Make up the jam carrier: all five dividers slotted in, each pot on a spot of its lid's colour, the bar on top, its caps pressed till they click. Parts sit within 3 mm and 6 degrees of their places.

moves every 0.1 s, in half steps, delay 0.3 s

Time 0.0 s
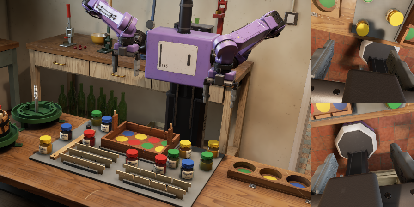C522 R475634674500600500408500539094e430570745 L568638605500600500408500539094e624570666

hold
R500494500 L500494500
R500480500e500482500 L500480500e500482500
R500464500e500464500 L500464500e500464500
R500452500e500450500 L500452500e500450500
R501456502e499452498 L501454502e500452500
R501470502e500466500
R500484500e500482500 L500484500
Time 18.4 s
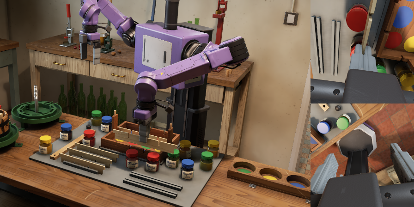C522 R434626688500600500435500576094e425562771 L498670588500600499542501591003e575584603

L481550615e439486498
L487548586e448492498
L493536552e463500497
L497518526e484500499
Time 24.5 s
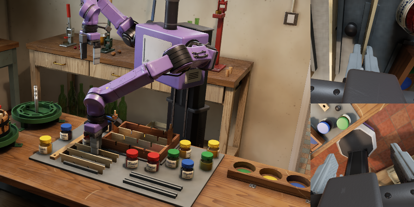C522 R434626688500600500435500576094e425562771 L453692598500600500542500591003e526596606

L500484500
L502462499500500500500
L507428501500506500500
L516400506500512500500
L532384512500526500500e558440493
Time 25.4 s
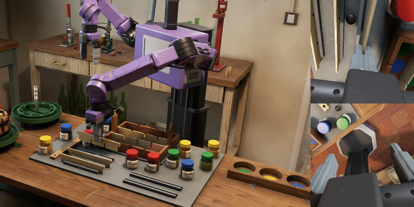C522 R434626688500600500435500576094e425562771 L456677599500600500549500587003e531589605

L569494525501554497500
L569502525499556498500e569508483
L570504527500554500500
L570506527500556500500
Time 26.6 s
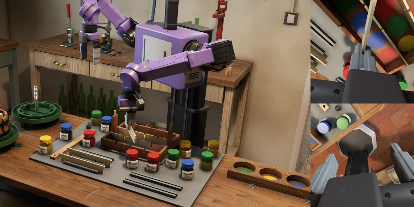C522 R434626688500600500435500576094e425562771 L488670610500600500598500519003e566588600

L569520525499554498500
L569526525500554500500
L567528526500554500500
L562526524500550500500
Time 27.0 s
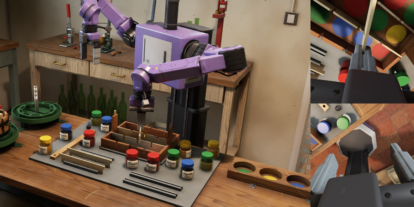C522 R434626688500600500435500576094e425562771 L497672613500600500600500494003e575592600

L553524519500542500500
L535516514500528500500
hold
hold
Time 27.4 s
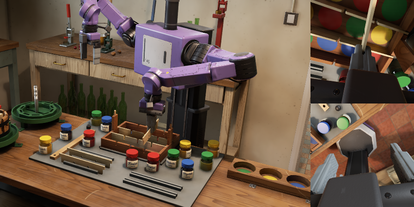C522 R434626688500600500435500576094e425562771 L507676617500600500594500467003e585599602

hold
hold
L502516499495502503500
L501530497491502504500
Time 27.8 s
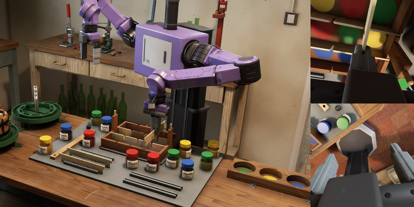C522 R434626688500600500435500576094e425562771 L510678618500600500591500458003e590602603

L502540499491500504500
L500536500
L502526504
L502516504
L502512504504500498500
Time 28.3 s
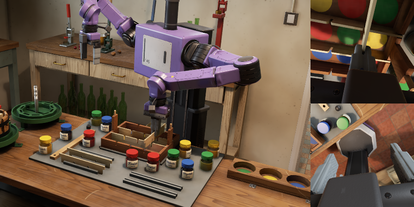C522 R434626688500600500435500576094e425562771 L510682618498600496590500457003e590603603

L501512502505500497500
L500518500509500496500
L499526498
L499530498505500497500
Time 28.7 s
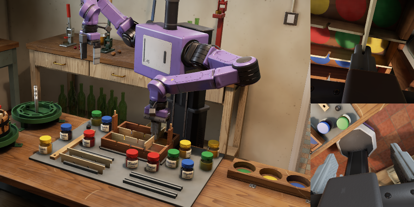C522 R434626688500600500435500576094e425562771 L510684619498600496591500458003e589603603

L499528498
L500520500
hold
hold
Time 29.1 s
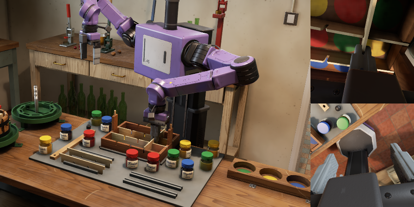C522 R434626688500600500435500576094e425562771 L510687618500600499591500458003e587603602

hold
hold
L500502500500500500517
hold
L500502500
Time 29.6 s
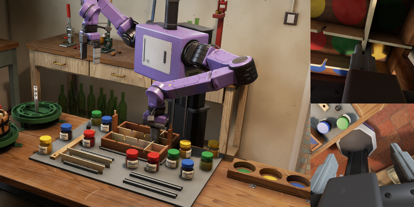C522 R434626688500600500435500576094e425562771 L510690618500600500591500457003e586603601

hold
L497484499500496500500
L489456494500490500500
L472440487500480500500e488482499
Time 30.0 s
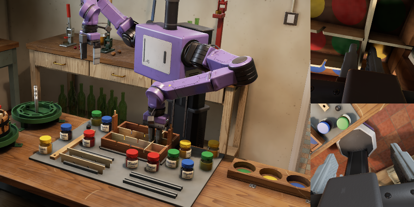C522 R434626688500600500435500576094e425562771 L510690618500600500591500457020e586603601

L453444476500468500500
L437462470500456500500
L428480465500450500500
L425490462500448500516
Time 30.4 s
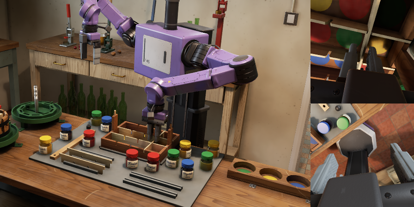C522 R434626688500600500435500576094e425562771 L508684617500600500593500463020e586602601

L425494462500446500500
L425496462500446500500
L425498462500446500500e422482494
L425498462500446500500
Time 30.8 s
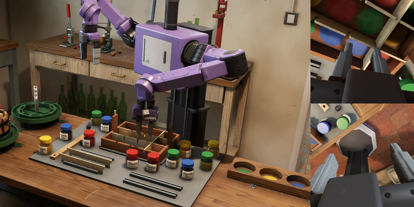C522 R434626688500600500435500576094e426562771 L497681611500600500600500491036e573595599

L425498462498446501500
L425498462498446501500
L425498462498446501500
L425498462501446502500
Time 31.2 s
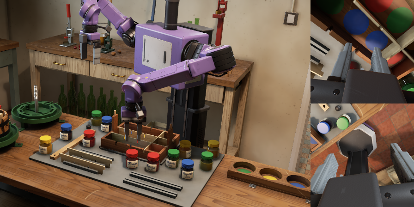C522 R434626688500600500435500576094e426562771 L487681606501600500599499516036e564592598

L425496462501446502500e429500509
L425496462499446503500e432504510
L425498462498446501500
L425498462498446501500
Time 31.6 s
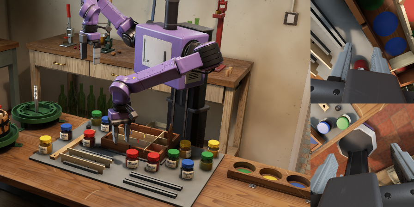C522 R434626688500600500435500576094e425562771 L474680600501600501589499546036e550590600

L425498462500446500500
L425498462500446500500
L425498462498446501500
L428498465498448501500
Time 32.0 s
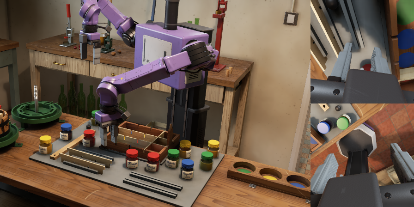C522 R434626688500600500435500576094e425562771 L464680595501600500575499566036e542591601

L436498468498454501500
L450498477499464503500
L469498486
hold
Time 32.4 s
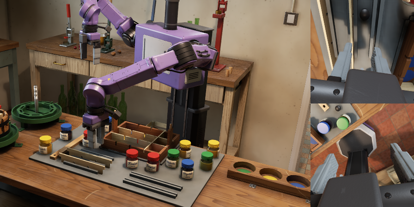C522 R434626688500600500435500576094e425562771 L453680589501600500553499584036e530593605

hold
hold
L500500500500500500500
hold
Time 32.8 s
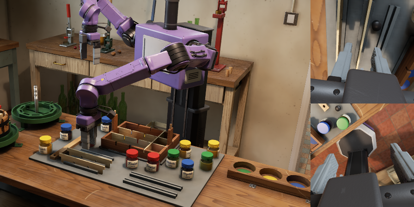C522 R434626688500600500435500576094e425562771 L448680587500600500543500591036e524595608

hold
L500522500500500500486
L502542499e494528496
L502562499
L500566500
L500556500
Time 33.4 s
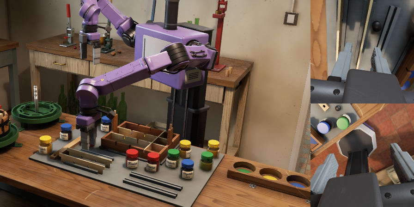C522 R434626688500600500435500576094e425562771 L448681587500600500542500591023e524595608

L501540502
L500522500
hold
hold
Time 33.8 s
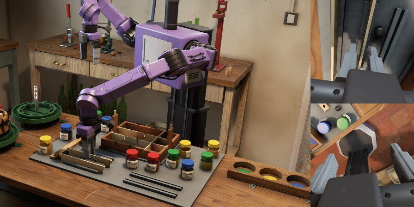C522 R434626688500600500435500576094e425562771 L448690587500600500542500591022e522600607

hold
L500500500500500500478
hold
hold
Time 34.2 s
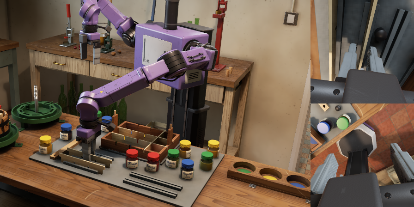C522 R434626688500600500435500576094e425562771 L448692587500600500542500591022e522602608

hold
L500496500
L500484500
L500464500
L506432504500504500500
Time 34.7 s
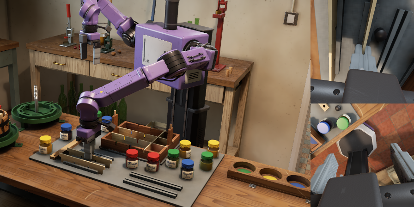C522 R434626688500600500435500576094e425562771 L448692587500600500543500591003e521602608

L516408506500512500500e535446490
L535410513500526500500e554442483
L552428517500538500500e569452477
L565452525502548499500e575462476
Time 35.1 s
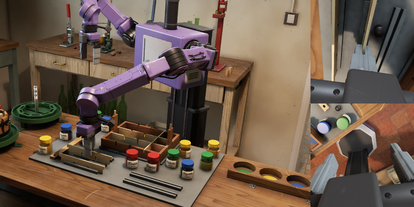C522 R434626688500600500435500576094e425562771 L449684587500600500544500590003e524597607

L571466529502552499500e575472476
L570472531502554499500e578478479
L569474534500554500500e577482481
L568474537500556500500e575486485
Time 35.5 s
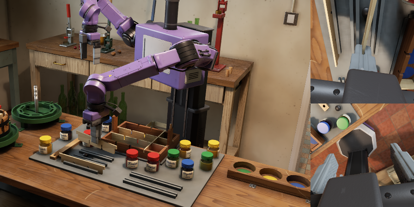C522 R434626688500600500435500576094e425562771 L457675590500600500562500578003e535590604

L567478539499556498500e572488488
L565482540499556498500e568494490
L562488542501554497500
L561494544502554499500
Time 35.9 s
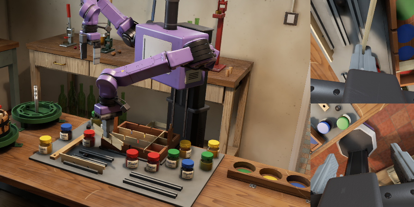C522 R434626688500600500435500576094e425562771 L466671594499600500580501561003e543588601

L559496545502554499500
L558498548500554500500
L555498552500554500500
L554500554500554500500
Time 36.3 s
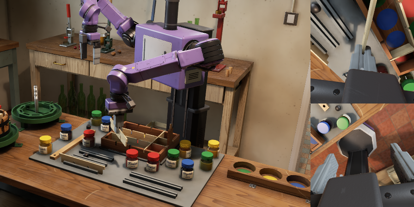C522 R434626688500600500435500576094e425562771 L475670601500600500593500536003e554587600

L552502555502554499500e547516498
L550508556502556499500e543520498
L548516559502556499500e540522497
L547526562500554500500e530524497
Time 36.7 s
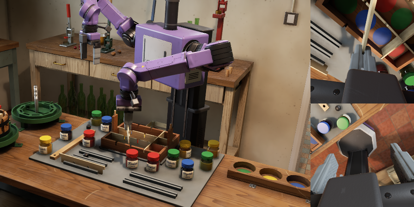C522 R434626688500600500435500576094e425562771 L485670609500600500600500504003e564589599

L545534563500554500500
L539538559500548500500
L533536551500542500500
L521526536500528500500
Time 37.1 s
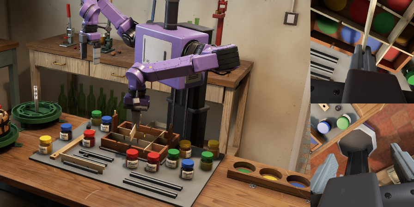C522 R434626688500600500435500576094e425562771 L492673618500600500597500476003e570592599

hold
hold
hold
hold
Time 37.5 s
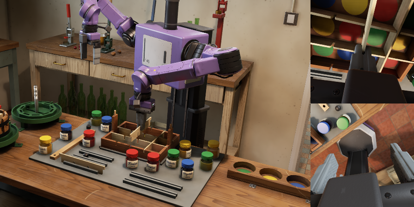C522 R434626688500600500435500576094e425562771 L496677625500600500591500459003e571594599

hold
L500516500495502503500
L499532498491502504500
L502540499491502504500
L500536500493500503500
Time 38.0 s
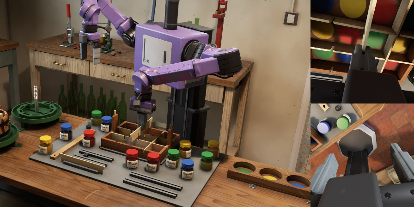C522 R434626688500600500435500576094e425562771 L496677625500600500591500458003e571594599

L502526504
L503516505500500500500
L502512504504500498500
L501512502507500497500
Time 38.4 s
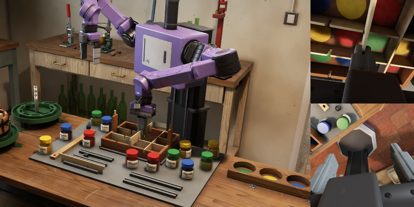C522 R434626688500600500435500576094e425562771 L496683625498600495590500457003e569596598

L500518500507500497500
L500526500507500497500
L502528499
L500528500e494516496
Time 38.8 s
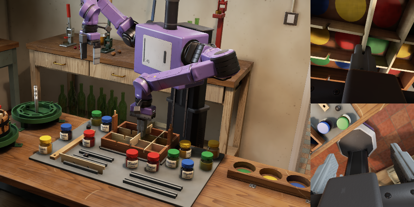C522 R434626688500600500435500576094e425562771 L496685625499600497590500457003e568596598

L500520500
hold
hold
hold
